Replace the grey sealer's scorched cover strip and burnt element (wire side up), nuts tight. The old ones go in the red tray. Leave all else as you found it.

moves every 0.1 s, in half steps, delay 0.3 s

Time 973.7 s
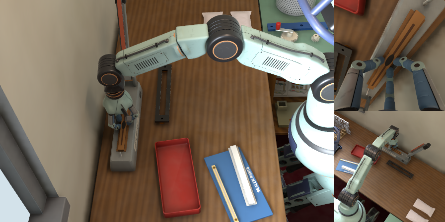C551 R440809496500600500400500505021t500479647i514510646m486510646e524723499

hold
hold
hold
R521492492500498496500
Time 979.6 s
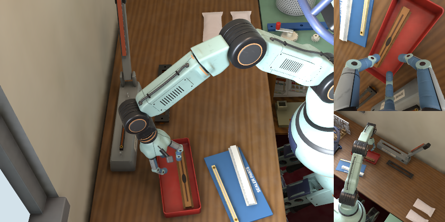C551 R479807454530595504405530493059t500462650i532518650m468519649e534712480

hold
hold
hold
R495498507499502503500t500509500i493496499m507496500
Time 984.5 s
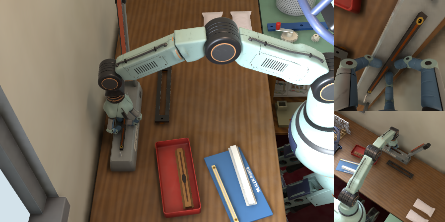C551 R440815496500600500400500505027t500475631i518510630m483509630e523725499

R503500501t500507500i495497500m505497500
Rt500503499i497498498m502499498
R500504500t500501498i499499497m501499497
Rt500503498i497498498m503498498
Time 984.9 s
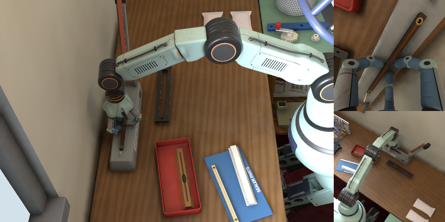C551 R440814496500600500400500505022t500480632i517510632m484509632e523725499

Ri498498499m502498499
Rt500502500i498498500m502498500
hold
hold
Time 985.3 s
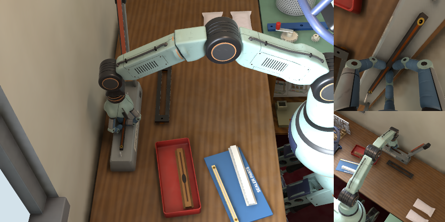C551 R441814496500600500400500505016t500483631i513508631m487508631e523725499

R498494501
R500484500
R500476500
R500474500
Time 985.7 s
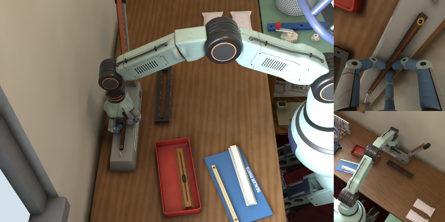C551 R441814496500600500400500505015t500483632i513508632m488508632e523725499

R500482500
hold
hold
hold
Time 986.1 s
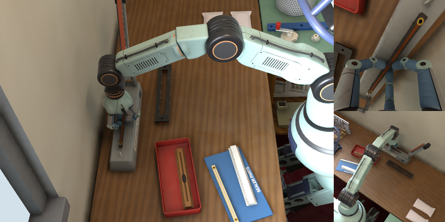C551 R440810497500600500400500505015t500483632i512508632m488508632e524723499

R518494486
R536488468500498500500
R549488450500494500500
R557494440500494500500t500503498i500498499m500498499
R559502432500494500500
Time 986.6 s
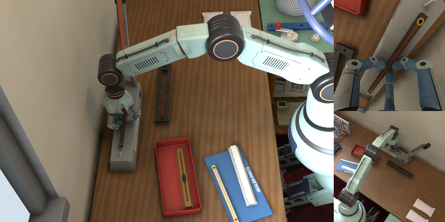C551 R442809495500600500400500505015t500483632i512508632m488508632e525721498

R559506427502494499500
R558510428502494499500
R558512428499494498500
R556514429499492498500
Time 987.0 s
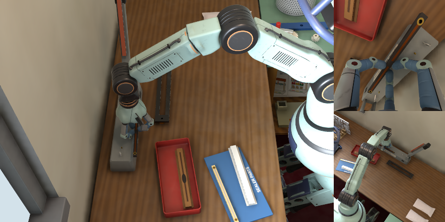C551 R454808483499600500400499500015t500483632i513508632m488508632e533710493

R555514427500492500500
R555514427500494500500
R550512432499496498500
R542510442499496498500
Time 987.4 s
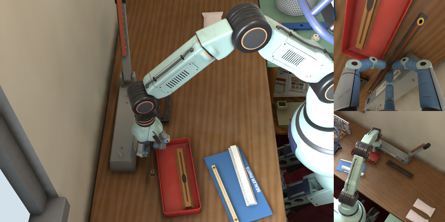C551 R467810467500600501400500495015t500483632i513508631m488508632e539705487

R532508457500496500500
R518504477
hold
R500500500
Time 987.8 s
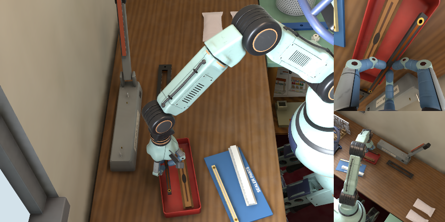C551 R478813452500600501400500491015t500483632i513508631m488508632e543702481

hold
R501504502
R502520504
R501536506
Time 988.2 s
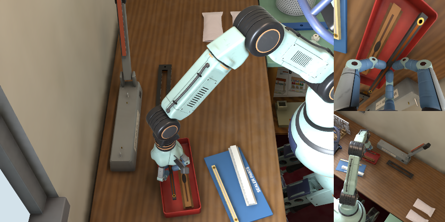C551 R480814449500600501400500490015t500483632i513508631m488508632e544702480

R501544506
R502542504
R501532502
R500520500
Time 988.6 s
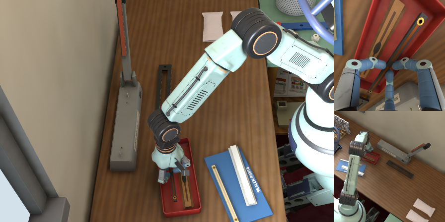C551 R480819450500600501400500490015t500483632i513508631m488508632e543703480

R500516500i501498500
R500514500
hold
Rt500502500i498499499m501499499
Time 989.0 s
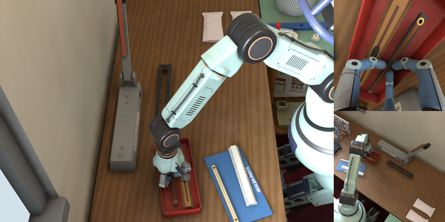C551 R480825450500600501400500490015t500483632i513508632m488508632e540706479

hold
hold
Rt500501500i500499500
R500502500t500500499m500499500
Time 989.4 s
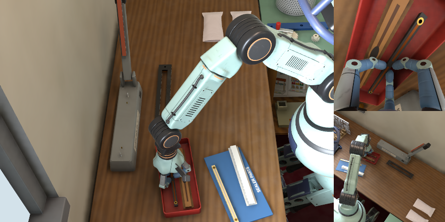C551 R480826450500600501400500490015t500484631i513508632m488508631e539707479

R500500500t500498500i503501500m498501500
R500496500t500495500i505502500m496502500
R500484500t500491501i509504500m492504500
R500470500m492504501
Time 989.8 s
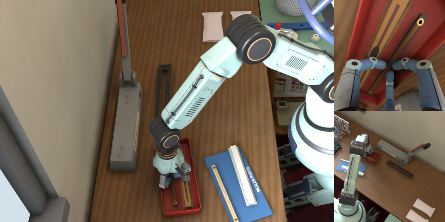C551 R480826450500600501400500490015t500484631i513509632m488508631e539707479

R500456500t500496501i505502501
R507450496m497501501
R537460481500496500500
R569474465500492500500
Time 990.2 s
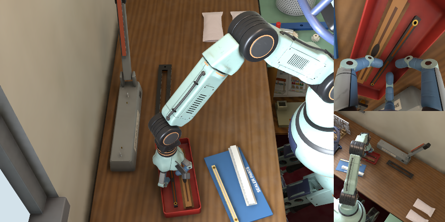C551 R480822450500600501400500490032t500475632i520512632m480512632e541705479

R586482456500490500500
R588488457499490498500
R588490457499490498500
R590490456499490498500
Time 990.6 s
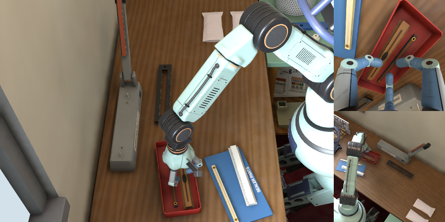C551 R491814445499600501401499486034t500475633i522512633m479512632e548698480

R587490455499490498500
R585490459499490498500
R570492466499492498500
R554494475499494498500
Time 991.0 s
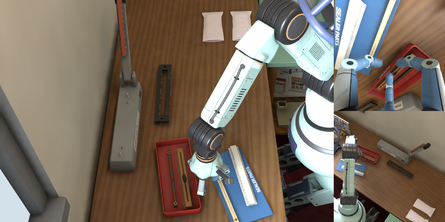C551 R511811435499600501402499478034t500475633i522512633m479512632e558692479

R529498485
hold
hold
hold
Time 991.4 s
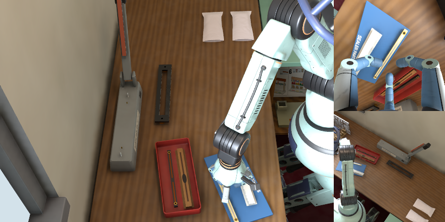C551 R525810428499600501404500473034t500475633i522512633m479512633e565688478

R490518512
R481538523
R479554524
R482560518
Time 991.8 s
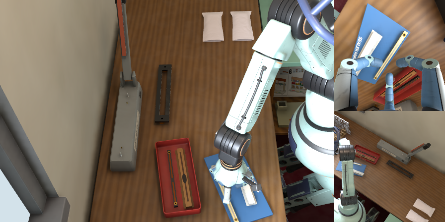C551 R525810428500600500404500473034t500475633i522512633m479512633e565688478

R489550510
R496536505
R500526500498500501500
R502520499
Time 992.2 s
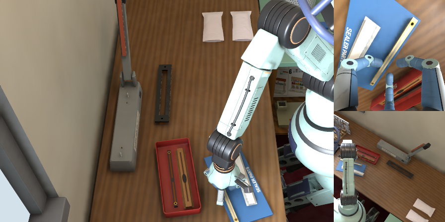C551 R521822433500600501404500473034t500475633i522512633m479512633e559692475

R500510500
hold
hold
R501500502t500512500i490494500m510494500
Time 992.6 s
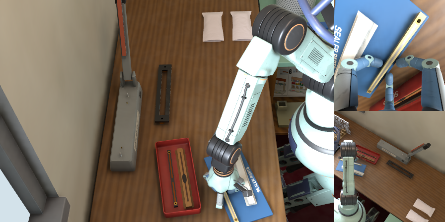C551 R521827433500600500404500473033t500475632i521512632m479512632e556695473

R504498503
Rt500512500i489494500m510494500
Rt500499499i499500498m501499498
Rt500499498i499499497m500499497
R500502500i501498497
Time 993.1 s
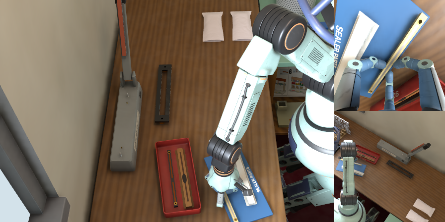C551 R521827434500600500404500473017t500484633i515508633m486509633e556695473

Rt500504499i497497499m504498499
Rm504497499
Rt500504499i496498499
hold
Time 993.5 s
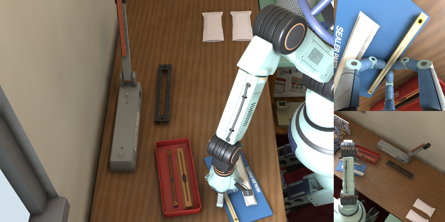C551 R521827434500600500404500473017t500483632i513508631m486508631e556695473

hold
R500492500i498497498
R500484500
R500476500
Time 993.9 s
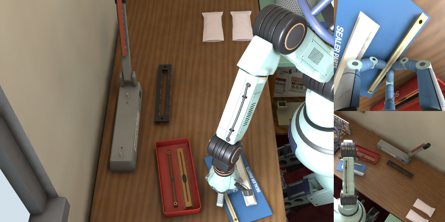C551 R521827434500600500404500473014t500484633i511508632m488508631e556695473

R500474500
R500484500
hold
hold
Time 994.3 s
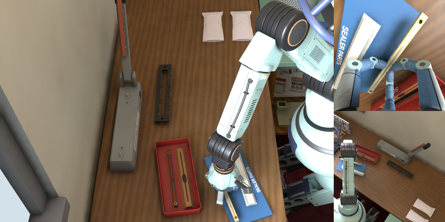C551 R521823434500600500404500473013t500484633i511508632m489508631e558693475

R480488517500502500500
R458476537500504500500
R440468553500506500500
R428464561500508500500i499497499m501497499
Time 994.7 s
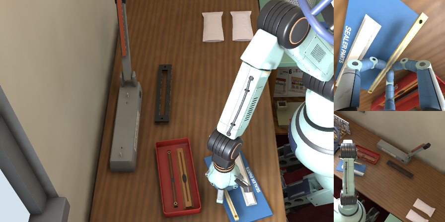C551 R521821434500600500404500473013t500484633i511508632m489508631e559692475

R423468564500510500500
R418474564502510499500
R416480565503510501500
R416486565501508502500
